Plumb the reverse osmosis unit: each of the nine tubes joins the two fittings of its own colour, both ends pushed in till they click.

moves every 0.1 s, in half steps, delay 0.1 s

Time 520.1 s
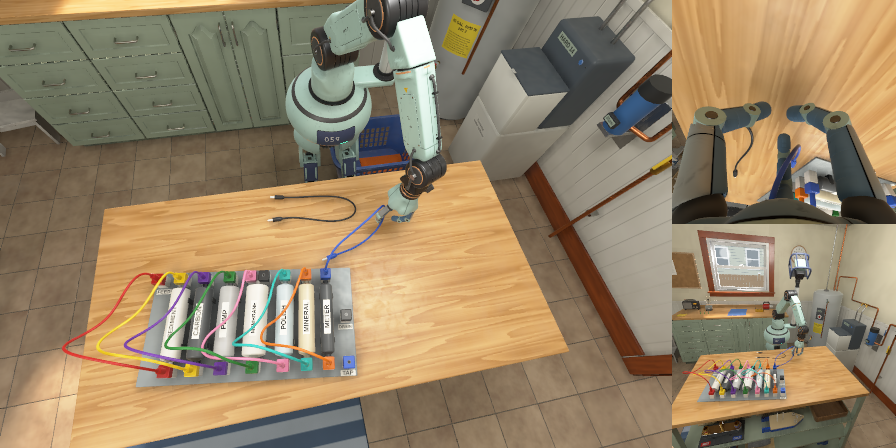C564 R550720364486599500497500400036t500474643i511506644m466520647e530595417

Rt500496502m494503500
Rt500496502i502501501m494503500
Ri501501501m494504500
Rm494504500
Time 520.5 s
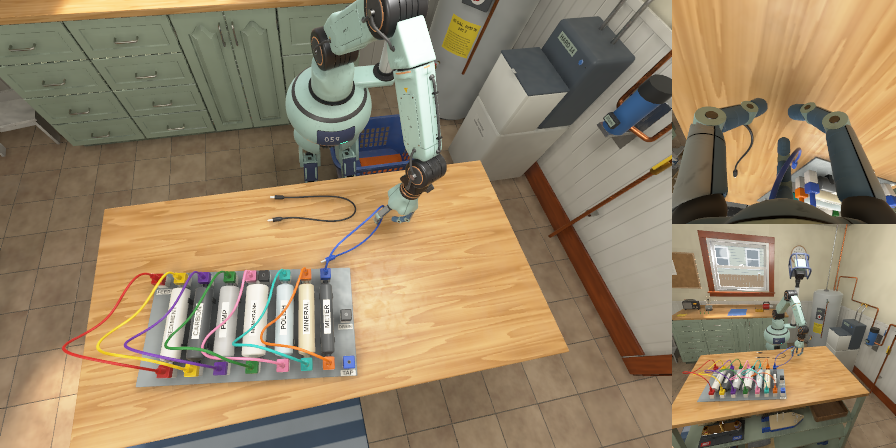C564 R550720364486599500497500400044t500469646i512507646m460523648e530595417

Rm494504500
Rm494504500
Rm494503500
Rm495503500
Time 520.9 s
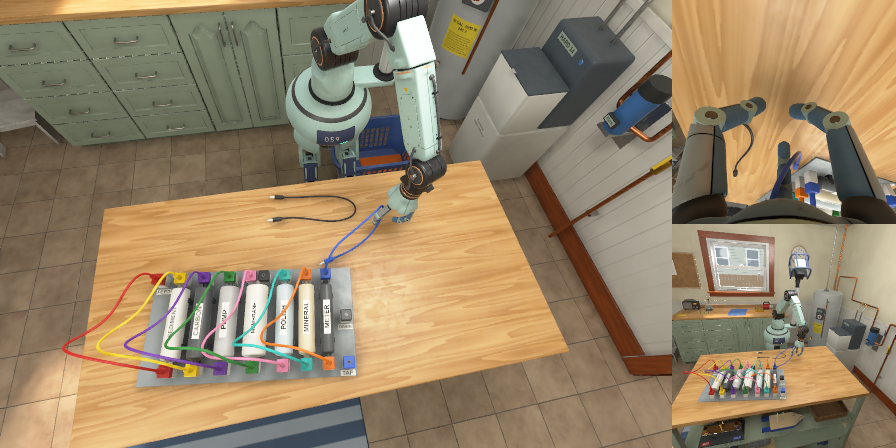C564 R550720364486599500497500400053t500468647i513508647m451528648e530595417

Rm496502500
Rm497502500
Rm497502500
hold
